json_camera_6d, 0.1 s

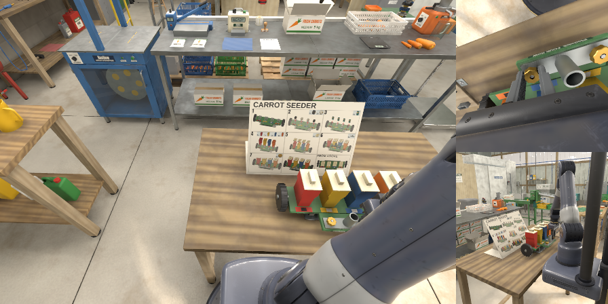R 438 219 642, 1 60 80, -100 -4 4, 25. Base. Camera 716, 0 -65 -76
{"arm": {"position": [0.438, 0.219, 0.642], "rotation": [-0.052, 0.803, -0.594, -0.999, -0.039, 0.035], "gripper": 0.025}, "base": [0.000, 0.000, 0.000]}

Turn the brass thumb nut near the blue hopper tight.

{"arm": {"position": [0.439, 0.218, 0.642], "rotation": [-0.509, 0.695, -0.508, -0.861, -0.413, 0.297], "gripper": 0.020}, "base": [0.000, 0.000, 0.000]}
